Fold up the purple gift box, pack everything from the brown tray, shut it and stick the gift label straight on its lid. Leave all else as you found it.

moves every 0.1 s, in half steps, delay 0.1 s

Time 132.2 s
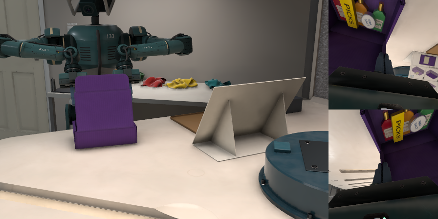C515 R413595611515581443598498522002e330540647 L463594626517581444594502533002e521544692

R484524522467502491500 L503524527468496489500e506520502
R485526520465504490500e489518502 L504528525466496488500e498522499
R485528518465506490500 L505530523466496488500
R486530516465506490500 L505530521465494490500
R486530514466504488500e501560503 L504530518465494490500
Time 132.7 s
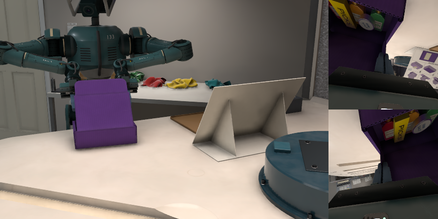C515 R411602618522558421597496524002e328547647 L462600633523557421595504530002e521550692

R487528512470504489500 L505530517469494491500
R489518507481504493500 L507520511480494495500
R491508501
hold
hold
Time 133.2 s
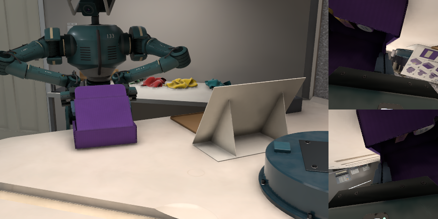C515 R410606621525541412597495525002e329557647 L461605636525541412595505530002e518558690

R492500497501504498514
hold
hold
R498502499
R495494513
R489482538
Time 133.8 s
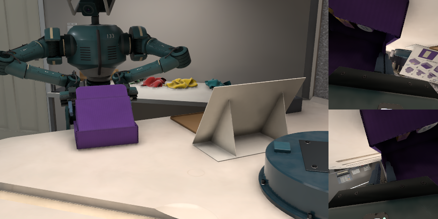C515 R409606621524541412597494523016e329557648 L462605636526541413595505531002e518558691

R476478538493494502500
R459484507482484504500e439484528
R457490485470470507528e410488551
R470492483461460510500e400510569
R481490487456454512500e408514576 L498498499
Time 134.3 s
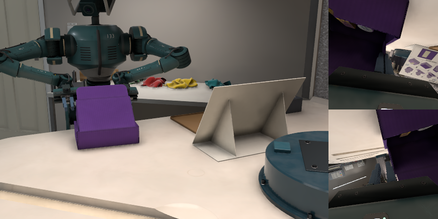C515 R402602625534531411593501536019e317556654 L462605636527542413595505532002e518558691

R485490488453452513500e420512578
R485490488453450513500e441500566
R485492488454450511500
R487488489454450511500
R490486492454452511500
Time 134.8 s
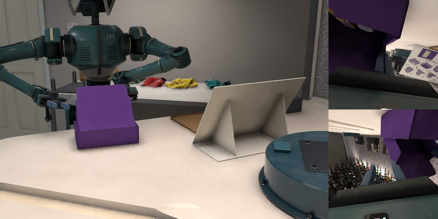C515 R397600621569501428568532566044e298557672 L462605636527541413595505532002e518558691

R497480497453452513500e502480494
R505474504453450513500e511472481
R513470511454450511500
R517472517456450512500
R519474519454450511500
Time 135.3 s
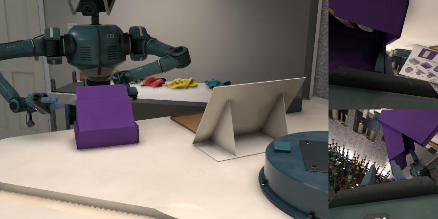C515 R397594621594488470531568567044e298552671 L462605636527541413595505532002e518558691

R518476521454452511500
R518478521454452511500
R518478521454452511500
R527484520465462509500
R545492518483482505500
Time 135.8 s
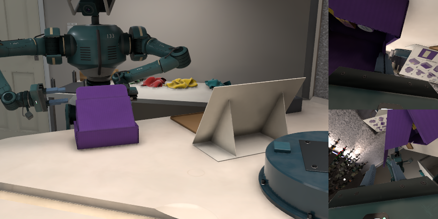C515 R401588626598496520496593537044e307545661 L462605636527541413595505532002e518558691

R550498515496496501478
R540500514500500500500
R523500508 L500500500498500499514
hold
R502500501
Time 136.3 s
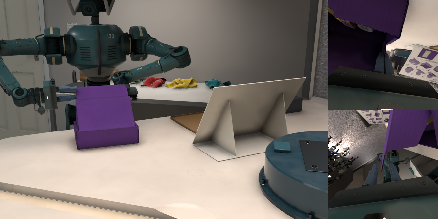C515 R411587630596500528492595530025e313544656 L462605636527541413595505532004e518558691

hold
L494492517
L485476548
L507474558500500500484e513494511
L559486544e554478546
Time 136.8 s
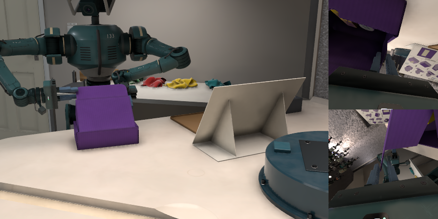C515 R412587630596500528492595530022e313544656 L460603640527541413595505532016e518558690

L587496511506508496500e581456577
L577496478513524492500e582440592
L552496455522540486500e564432588
L529498442529550485500e538430566
L516498438531556483500e515430541
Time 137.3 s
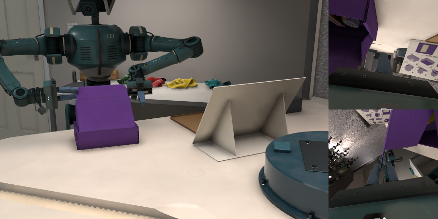C515 R412587630596500528492595530022e313544656 L478601639512550414599494511000e537542712

L511496438534558482500e503436522
L508494446529552485500e490440503
L504494457521542488500e477442486
L502498465518534491500
L502498469518530491500e458436468
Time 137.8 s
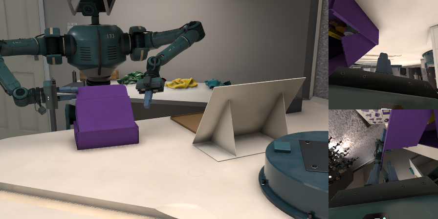C515 R412587630596500528492595530022e313544656 L481600626486569429593484466000e535529714

L502498471516528491500e457448466
L495498471514528490500e467478467
L491500471514528490500e487516472
L490502475516528491500e498542474
L478504479521534488500e493552466
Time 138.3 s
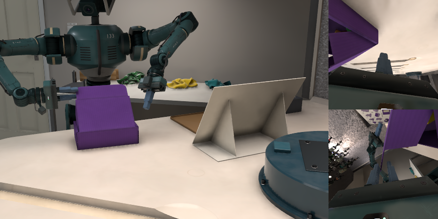C515 R412587630596500528492595530022e313544656 L481600617476580445579483441000e527520705

L453506482527546484500
L435508486530556481500
L429510490530558481500
L424510493526548486500
L415508487519534490500e409514440
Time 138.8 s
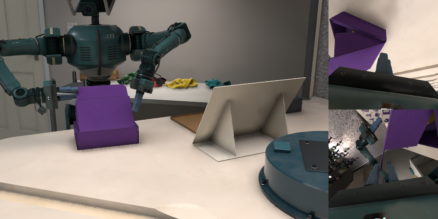C515 R412587630596500528492595530022e313544656 L468602612473594480543493410000e515531689

L430506488509520493500
L466504494
L494500498500500500500
hold
hold
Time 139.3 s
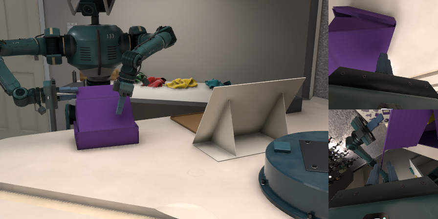C515 R412587630596500528492595530022e313544656 L454603610475597493527500404000e501534680

hold
R510498497500496500500 L506524494500496500500
R518496496502494501500 L508546490500494500500
R516496497 L505544493
R506498500500498500478 L503526497
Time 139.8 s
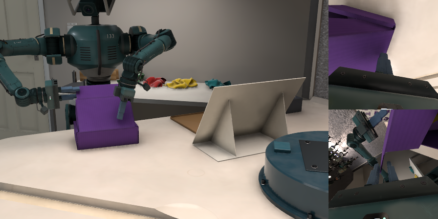C515 R414586629595500530491595531022e315544655 L455609609475597492530500405000e501537680

L501512498
L501506496
L501508498
L500510500
L499512502
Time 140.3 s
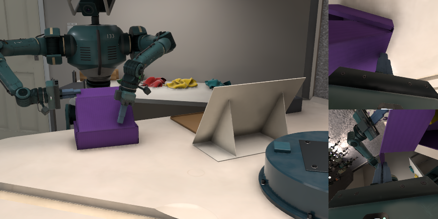C515 R414587629595500531490594531002e316544654 L455611608475597492530500405000e500540679

hold
hold
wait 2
R498494499
hold
hold
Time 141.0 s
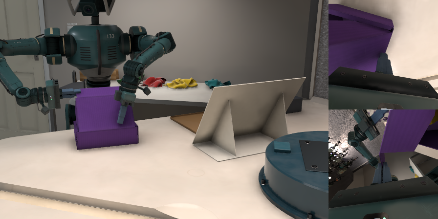C515 R414586629595500530490594532002e316544654 L455612608475596492530500405000e500540679

hold
R499504504481500493500 L501516503
R497512508466500488500 L501524503
R497516509462500487500 L501524504
R495518509462500487500
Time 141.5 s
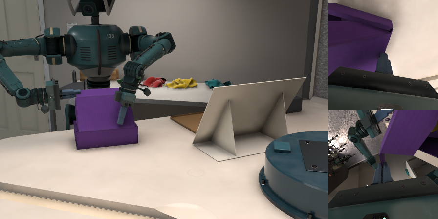C515 R414588630595500530494598517002e315545655 L455613608475596491530499405000e500541679

R495518507462500487500 L501520504
R496518505462500487500 L500520506
R497518503462500487500
R497518503462500487500
R497520501462500487500 L501520504
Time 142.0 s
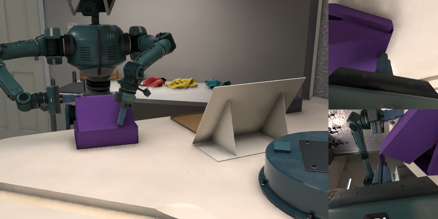C515 R414593632595500530505598483002e314549656 L455613608475596491530499405000e500541679

R498520499462500487500
R499518496462500487500 L501520503
R500518494462500487500 L502520501
R501520492464500487500 L502522501
R501520492464502487500e511510493 L503522499
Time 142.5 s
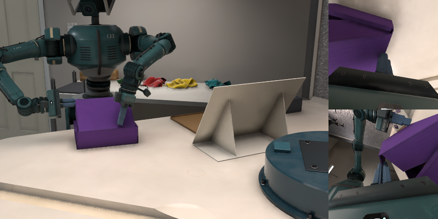C515 R414598632595500531516585450002e314554656 L455613608475596491530500405000e500541679

R501520490464502487500e511504493 L503522499
R502520488464502487500e513510492 L503522499
R502520488466502488500e510520495 L503522499
R503518486467502486500e510514495 L503520499501500498500
R505518487467502486500e516510491 L502520501
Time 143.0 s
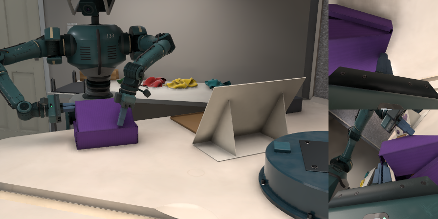C515 R414602631595501531524561425002e317556654 L455614608475596492530500405000e499542679

R505518485467502486500 L502520501
R505518487467502486500 L501522503
R506518489469502487500e513510494
R506518494470504488500e513508494 L501522504e496502499
R505522498474502489500 L498524506
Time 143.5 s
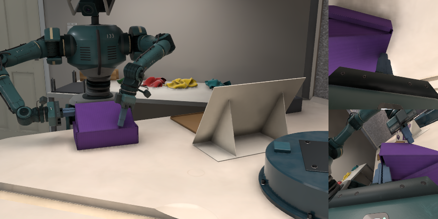C515 R414607629595501531529532410002e320558653 L456614607475596491531499405000e500542679

R504522501482502491500 L498524506
R506518500489502494500 L497524508
R505516504 L497524508
R504514506503502499500 L497526508
hold
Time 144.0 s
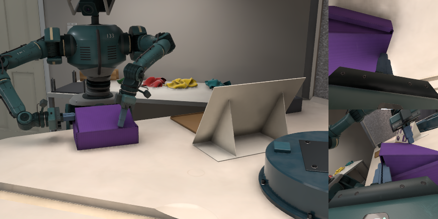C515 R413612630595500531530521407002e321561653 L456615608475596491531498405000e500541679

hold
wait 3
R506504500
R504508501501502498514
R501504503501502498509
R499498502
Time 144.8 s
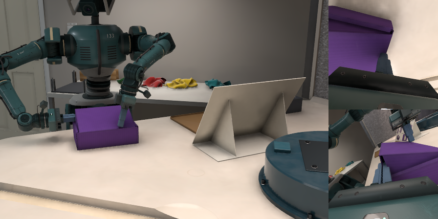C515 R413613631595500531530521407005e321562653 L456615608475596490531498405000e500541679

hold
R497500497
R485502495503504499500
R471502492503510497500
R461502491502518494500
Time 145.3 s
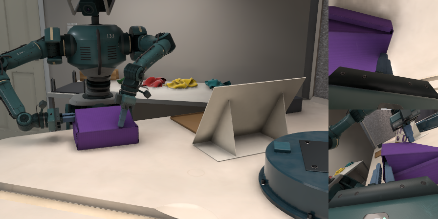C515 R412613631596499529529522407011e319562654 L456615608475596490531498405000e500541679

R459502490503522492500
R473502493502514494500
hold
hold
hold
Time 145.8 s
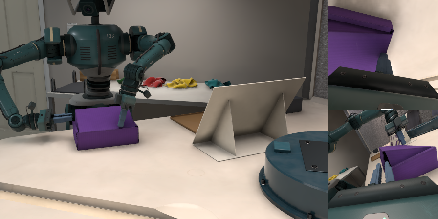C515 R404613630598494517518522404011e312563659 L456615608475596490531498405000e500541679

hold
hold
hold
R501504496
hold
hold
R501502498
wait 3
Re493510508
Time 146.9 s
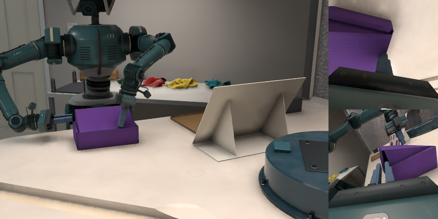C515 R404613629598494517518522404011e313563658 L456615608475596490531498405000e500541679

Re489516513
R499492502506506502489 L498514506
R497472508517516506500 L501496504
R495464509530524511500 L495472520
R494472504540532514500 L485442550500498500500
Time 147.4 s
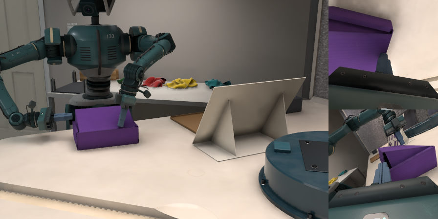C515 R404611630599496511512528405000e307563663 L456615608475597492530499405000e500541679

R496482499545538516500 L476438574e543430534
R497486497549542517500 L470460591502498501500e538434537
R498488495549542517500 L473494582502498501500
R496488492547540517500 L485524548
R496492494540534514500 L494536517
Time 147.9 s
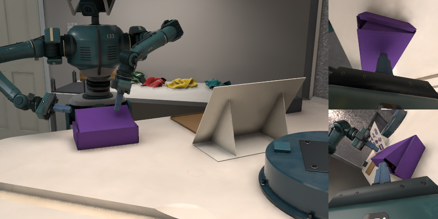C515 R403605630596514477474563427000e296556675 L450604627476597491532499405000e509527687

R497498497526522509500 L498528506
R499502497515512505500 L499518502
R499500496509510503500 L500514500
R499498497509508503500e494522517 L501512498e499506496
R503498503511504504500 L501512498e497502497
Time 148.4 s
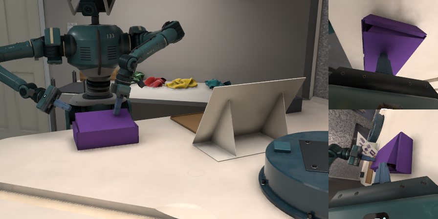C515 R403603629588528463455575451000e292557680 L449609629475597491532500405000e510529686

R503498503511504504500 L501512498
R499498497509510503500e497546527 L501512498
R498502495509512503500 L500512500
R493498491513518507500 L501512498
R494494492526526511500 L500520500
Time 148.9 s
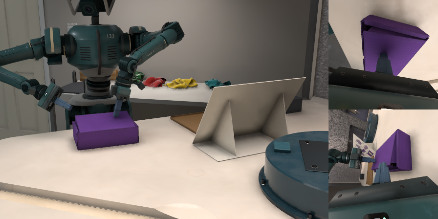C515 R403603629585535461450578461000e291564684 L449611630475597492532500405000e510529686

R497490490540534514500 L500528500
R497490490548540515500 L501532498
R497492490549542517500e532528456 L501530498
R496494492549542517500 L501518498
R496494492545538516500
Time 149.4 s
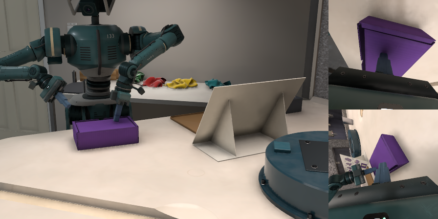C515 R402600627565561454435575508000e296573680 L449617630475597491532500405000e509532685

R498498495528522510500
R499502497509508505500
hold
hold
R499498496521516507500 L504470499502500501536
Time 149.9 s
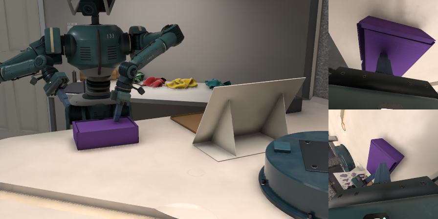C515 R401599626551575457433565535000e304576672 L449617630475597491532499405000e509532685

R498494493542534513500 L513428498498500499500e512458519
R500492494550540515500 L541414497487500495500e527440537
R499492496549540517500 L568432500476502490500
R499490496547540517500 L591458496465504486500
R502490494549540517500e560474451 L604478494459504484500
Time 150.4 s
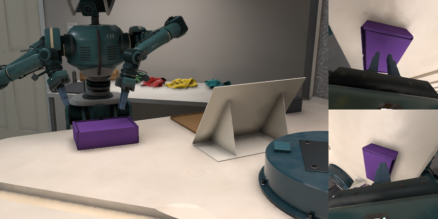C515 R401598625532591474442540571000e317577660 L457602630479596482531490406026e515522693

R503490497549540517500e548452453 L607488497458504481500e573512574
R503488497545538518500e537444462 L607488497456504480500e578536580
R501492498526524511500e520464479 L608488495453504482500e572546585
R500498500509508503500e504488495 L606484495453504482500e563550588
L605484497456504480500
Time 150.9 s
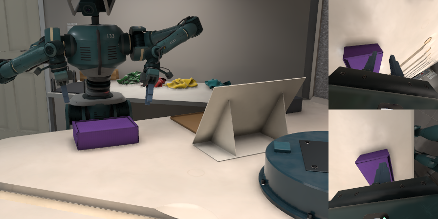C515 R401595624513599504467500594000e329567650 L486597628493583445522448418036e535526714

L607482497456502480500
L609484498453502482500
L607482497453504482500
L604480498456504480500
L599480501458502481500
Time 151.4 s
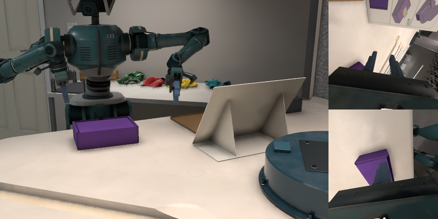C515 R401595624513599505468499595000e329567650 L515592628502554416508416447036e546540739

L584484502464502483500
L567486502470502488500
L556486503474502489500
L548488502478502490500
L529494502487502493500
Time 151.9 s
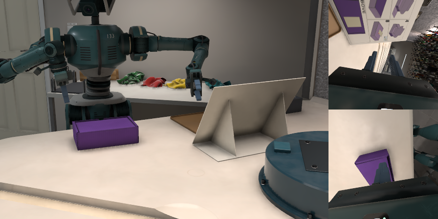C515 R401595624513599505467500595000e329567650 L537588628505522403494403477036e547552753

hold
hold
hold
hold
hold
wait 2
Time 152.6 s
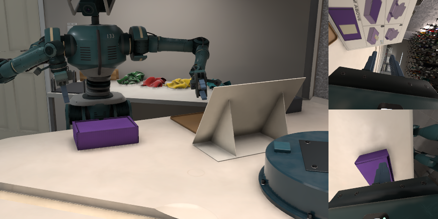C515 R401595624513599505467500595000e329567650 L539587628504519402492402481036e547552753

R498500499
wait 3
B500501503
B501505512
B502510524
R504498501 B502515536
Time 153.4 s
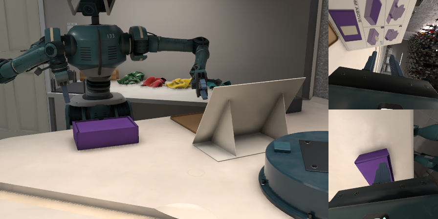C515 R405595624513599505465500594000e334567647 L543587632507519402492402481036e548552758

B502519547
B503523556
B504526564
B504529570
B503530574
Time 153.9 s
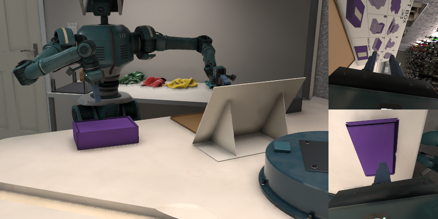C515 R437595627512599508449499586000e362567638 L572587659524519405496402480036e554552783

B503531576
B503531576
B503531575
B503529571
B503527566
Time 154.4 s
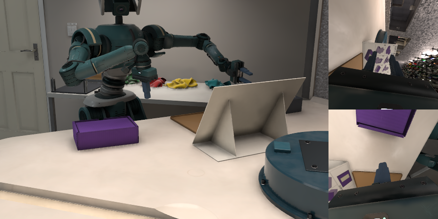C515 R487595643509599511427499568000e411567632 L607587712550519416502402479036e554552826

B503524559
B503520550
B503516540
B502511529
B501507517
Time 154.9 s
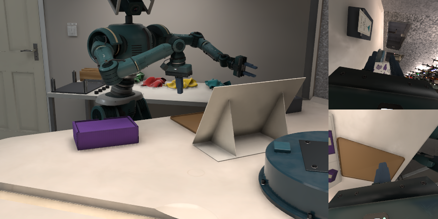C515 R519595664507599512414499551000e447567637 L622587757567519428506402480036e546552857

hold
hold
hold
hold
hold
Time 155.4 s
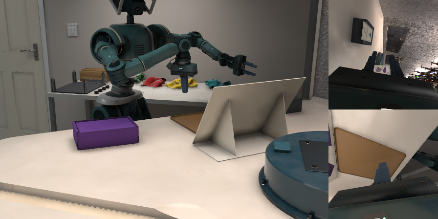C515 R523595667506599513413499549000e452567639 L623587763569519430507402481036e545552861

L538512513500494500500
L575524528500488500500
L588532533500488500500
L580530530500488500500
L548518519
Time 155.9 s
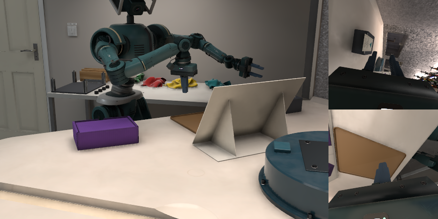C515 R523595668506599513413500549000e452567639 L636591768573519434508402481036e548555857

L516506508
L501500503500498500500
hold
hold
hold
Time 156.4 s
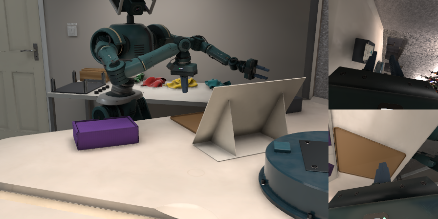C515 R523595668506599513413500549000e452567639 L642594770576519437509402481036e550558855

hold
hold
hold
L500498500
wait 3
L498534476
L498566453
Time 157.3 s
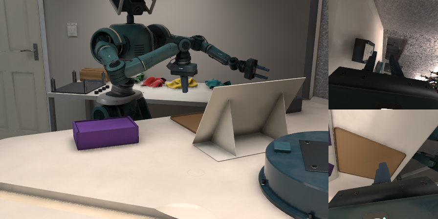C515 R523595668506599513413500549000e452567639 L642594771576519437509402481036e550557855

L502580441
L508574441500498500500e527540440
L525560441
L544542441
L539526456
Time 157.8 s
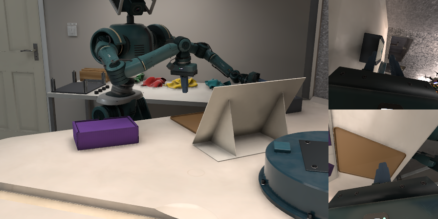C515 R523595668506599513413500549000e452567639 L644611756576518438509402482036e556569840

L525510477
L513502492
hold
hold
L499500502500500500464
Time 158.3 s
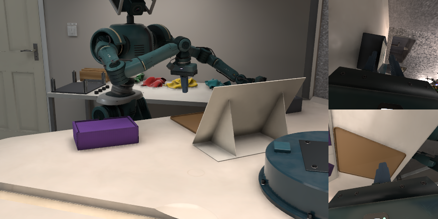C515 R523595668506599513413500549000e452567639 L651615749576519438509402482036e559574831

hold
hold
hold
hold
hold
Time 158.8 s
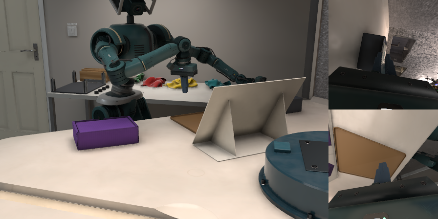C515 R523595668506599513413499549000e452567639 L650615749576519438509402482006e559574831

hold
hold
L499488502
L497472503
L491446507
